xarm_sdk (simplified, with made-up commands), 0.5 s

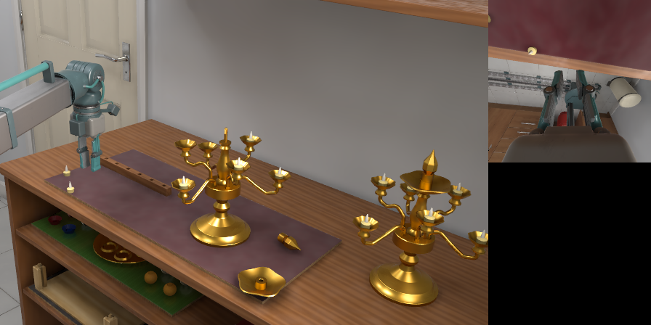R 806 296 126, 1 0 -100, 21 -98 1, 22. Base. Camera 54 -784 721, 72 56 -41, 64 -77 7
arm.set_servo_cartesian([805.7, 296.3, 126.0, 179.7, -0.3, 12.4])
arm.set_gripper_position(196)
base.move(0.0, 0.0, 0.0)

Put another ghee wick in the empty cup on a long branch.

arm.set_servo_cartesian([803.1, 391.9, 73.4, 180.2, -0.4, 14.9])
